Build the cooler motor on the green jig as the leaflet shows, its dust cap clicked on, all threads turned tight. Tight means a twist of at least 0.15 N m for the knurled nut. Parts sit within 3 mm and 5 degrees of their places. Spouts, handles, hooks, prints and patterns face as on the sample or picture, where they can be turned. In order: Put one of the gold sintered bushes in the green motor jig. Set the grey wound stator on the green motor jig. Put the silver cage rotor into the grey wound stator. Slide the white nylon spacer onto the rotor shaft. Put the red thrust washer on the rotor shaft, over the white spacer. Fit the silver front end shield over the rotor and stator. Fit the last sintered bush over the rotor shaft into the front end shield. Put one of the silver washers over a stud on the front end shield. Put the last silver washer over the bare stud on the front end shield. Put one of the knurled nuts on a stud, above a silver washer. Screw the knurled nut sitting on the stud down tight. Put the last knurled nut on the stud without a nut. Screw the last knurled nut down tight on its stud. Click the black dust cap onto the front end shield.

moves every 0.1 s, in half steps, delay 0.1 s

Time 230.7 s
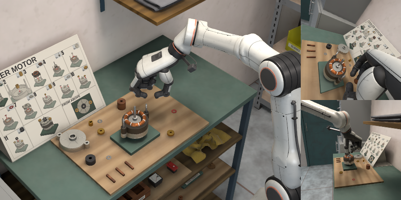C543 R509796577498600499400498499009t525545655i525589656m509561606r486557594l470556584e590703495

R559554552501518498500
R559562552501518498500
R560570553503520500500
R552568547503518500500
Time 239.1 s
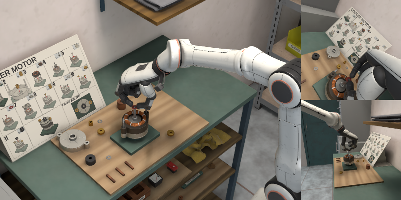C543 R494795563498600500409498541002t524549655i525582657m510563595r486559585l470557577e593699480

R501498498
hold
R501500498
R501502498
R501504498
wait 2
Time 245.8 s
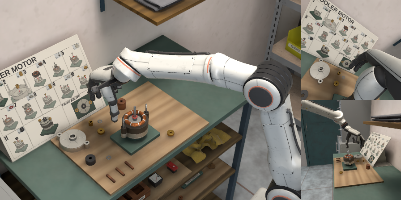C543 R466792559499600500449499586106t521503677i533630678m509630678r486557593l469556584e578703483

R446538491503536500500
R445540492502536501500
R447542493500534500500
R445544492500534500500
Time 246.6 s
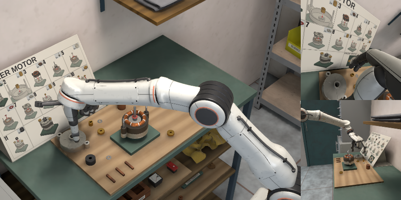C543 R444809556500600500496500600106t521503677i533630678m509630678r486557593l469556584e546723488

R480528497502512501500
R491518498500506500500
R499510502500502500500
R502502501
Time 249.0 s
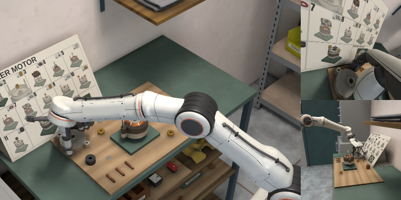C543 R439825554500600500507500600103t521504677i533629678m509629678r486557593l469556584e537734489

Rt500505500i500496500m500495500
Rt500504500i500496500m500495500
Rt500504500i500496500m500495500
Rt500504500i500496500m500495500
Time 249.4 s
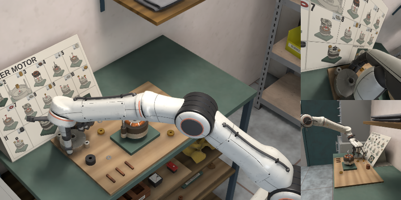C543 R439825554500600500507500600092t522510677i533623678m509622678r486557593l469556584e537734489

Rt500504500i500496500m500495500
Rt500499500i500496500m500501500
Rt500501500i501500500m500499500
Rt500507500i500499500m500497500r500500499l501500499
Rt500514500i500496500m500494499r500500496l501501496
Rt500517500i499493500m500493499
Rm500492499r500500496l501501496
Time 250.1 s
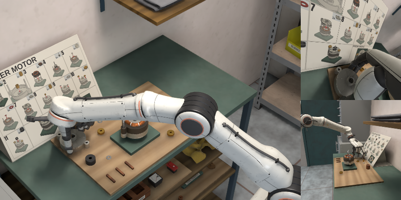C543 R439825554500600500507500600087t522512677i534620678m509620678r486557592l470556583e537734489

Rt501515499i499492500m500491499r500500496l501501497
Rr500500496l501501497
Rr500501496l500501497
R503496500r499501496l500500497
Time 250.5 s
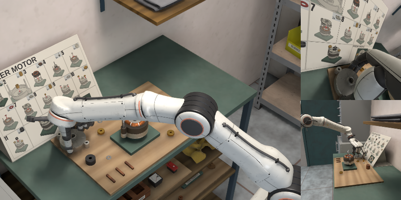C543 R439825554500600500507500600085t522513677i533620678m509619678r486557587l470557578e537734489

R503488500r499501496l500501497
R504478501
R509462502500498500500r500501497l500501497
R516450502500492500500
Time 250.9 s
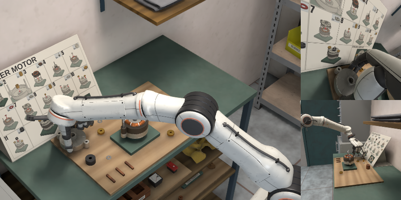C543 R439823554500600500507500600085t522513677i533620678m509619678r486558582l469559574e538733488

R530436504500482500500r500502498
R545432505499476502500
R555430508499470502500
R559432509498466499500
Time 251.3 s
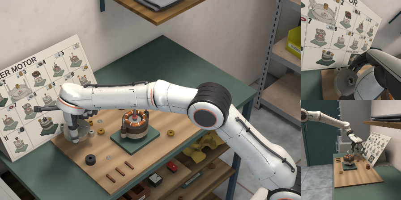C543 R445811554500600500495500600085t522513677i533620678m509619678r486560580l469559572e547722487

R562434508498464499500
R561440507500466500500
R561446507500466500500
R561448510498466499500
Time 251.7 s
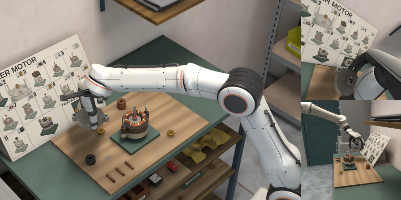C543 R458797556500600500469500595085t522513677i533620678m509619678r486560580l469559572e565709484

R558452510498468499500
R555456508499468502500
R552464505499470502500
R549466506500472500500
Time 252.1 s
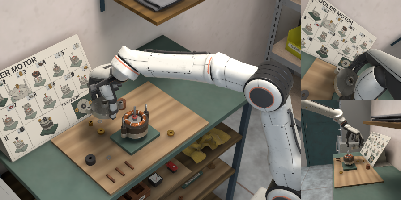C543 R468788558500600500448500585085t522513677i533620678m509619678r486560580l469559572e580702481

R546472506498474499500
R548472507498474499500
R552476508498470499500
R556478506498468499500
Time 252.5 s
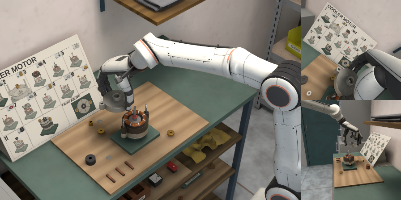C543 R480781560500600500429500570085t522513677i533620678m509619678r486560580l469559572e589699479

R553490507498470499500
R546502506498474499500
R535516505500482500500
R522522502500488500500
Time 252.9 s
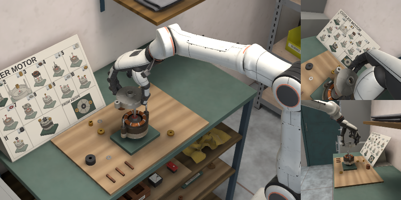C543 R491779561500600500415500552085t522513677i533620678m509619678r486560580l469559572e595698477

R510520500
R504514501
R503506500
hold
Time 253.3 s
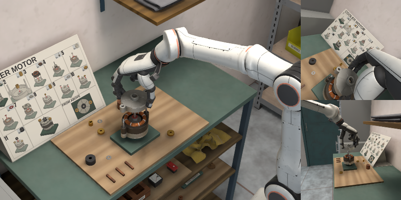C543 R493783562500600500412500547085t522513677i533620678m509619678r486560580l469559572e595698477

hold
hold
R502508497499498504500
R504520495498498506500
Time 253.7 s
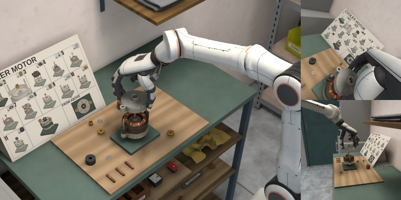C543 R493784562500600500412500548085t522513677i533620678m509619678r486560580l469559572e595698477

R504524498
R503520500
R503516500502500501500
R501512498
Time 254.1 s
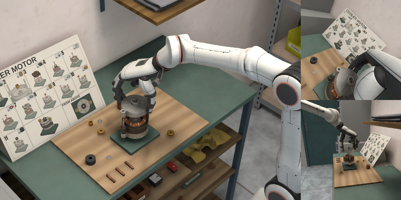C543 R494789561498600499412498547085t522513677i533620678m509619678r486560580l469559572e595698478

R501510498
R501510498
R503508500
R503508500
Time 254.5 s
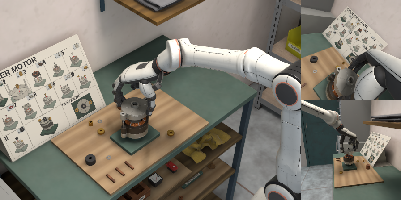C543 R493792561497600500412498547085t522513677i533620678m509619678r486560580l469559572e595698478

R503510500
R501508498
R501504498
hold
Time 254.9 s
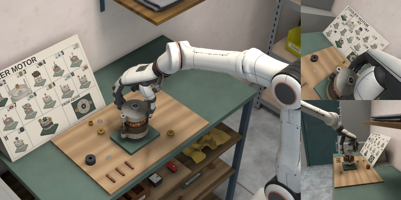C543 R494794561497600500412498547085t522513677i533620678m509619678r486560580l469559572e594698478

hold
Rt499515499r499501499
R503498500
R503510500
R501522498
